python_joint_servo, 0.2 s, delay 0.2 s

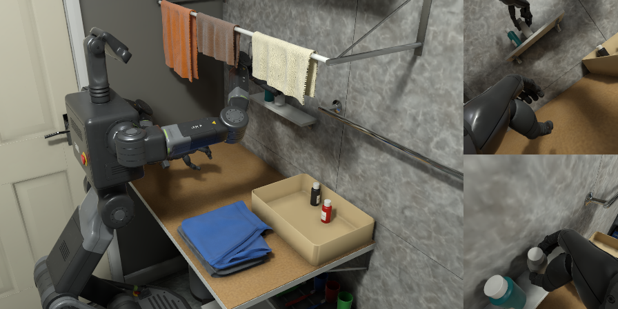R joints 91 8 -63 68 26 -93 120, 688 -49 1211, 61 34 -72, 49 -87 0, 33, tips 15 20 124, 24 68 125, 6 69 125, -10 43 56, -22 42 51. L joints 59 34 -110 132 -34 -94 98, 388 53 926, 66 -11 -74, -73 12 -67, 50, tips 15 -14 124, 21 -79 125, 4 -80 125, -13 -80 122, -27 -82 109. Torso joints 330. Base. Camera -346 -1392 1806, 46 76 -46, 85 -52 -1
right.servo_j([1.580, 0.142, -1.092, 1.189, 0.454, -1.621, 2.087])
right.gripper.move(0.033)
right.move_thumb(0.015, 0.020, 0.124)
right.move_index(0.024, 0.068, 0.125)
right.move_middle(0.006, 0.069, 0.125)
right.move_ring(-0.010, 0.043, 0.056)
right.move_little(-0.022, 0.042, 0.051)
left.servo_j([1.031, 0.599, -1.916, 2.301, -0.586, -1.647, 1.718])
left.gripper.move(0.050)
left.move_thumb(0.015, -0.014, 0.124)
left.move_index(0.021, -0.079, 0.125)
left.move_middle(0.004, -0.080, 0.125)
left.move_ring(-0.013, -0.080, 0.122)
left.move_little(-0.027, -0.082, 0.109)
torso.move(0.330)
base.move(0.000, 0.000, 0.000)

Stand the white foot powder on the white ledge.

right.servo_j([1.561, 0.149, -1.095, 1.206, 0.444, -1.618, 2.097])
right.gripper.move(0.018)
right.move_thumb(0.017, 0.041, 0.119)
right.move_index(0.022, 0.058, 0.123)
right.move_middle(0.006, 0.058, 0.121)
right.move_ring(-0.010, 0.042, 0.056)
right.move_little(-0.021, 0.041, 0.051)
left.move_index(0.021, -0.080, 0.126)
